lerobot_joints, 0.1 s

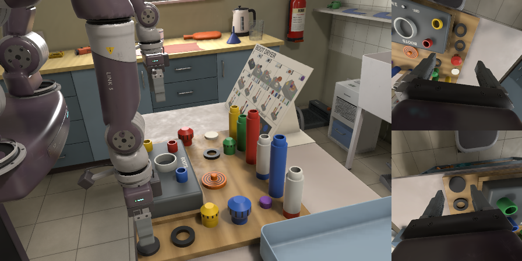R joints 6 24 37 121 1 -2 -10, 303 -213 83, -1 0 -100, -7 100 0, 63. L joints 0 14 19 113 1 34 2, 395 189 226, 0 -1 -100, -7 100 -1, 94. Torso joints 804. Base. Camera 333 -693 538, 17 87 -46, 97 -23 -7
{"right_j1.pos": 5.6, "right_j2.pos": 24.1, "right_j3.pos": 36.8, "right_j4.pos": 121.5, "right_j5.pos": 0.5, "right_j6.pos": -2.1, "right_j7.pos": -10.4, "right_grip.pos": 67, "left_j1.pos": 0.4, "left_j2.pos": 14.2, "left_j3.pos": 18.8, "left_j4.pos": 113.2, "left_j5.pos": 1.2, "left_j6.pos": 33.9, "left_j7.pos": 2.4, "left_grip.pos": 100, "t1.pos": 803.5, "forward.pos": 0.0, "left.pos": 0.0, "turn_left.pos": 0.0}

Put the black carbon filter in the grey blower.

{"right_j1.pos": 5.1, "right_j2.pos": 30.8, "right_j3.pos": 36.3, "right_j4.pos": 120.7, "right_j5.pos": -0.4, "right_j6.pos": -8.1, "right_j7.pos": -9.3, "right_grip.pos": 67, "left_j1.pos": 4.0, "left_j2.pos": 12.8, "left_j3.pos": 19.6, "left_j4.pos": 112.9, "left_j5.pos": -0.1, "left_j6.pos": 34.7, "left_j7.pos": 0.4, "left_grip.pos": 100, "t1.pos": 804.5, "forward.pos": 0.0, "left.pos": 0.0, "turn_left.pos": 0.0}
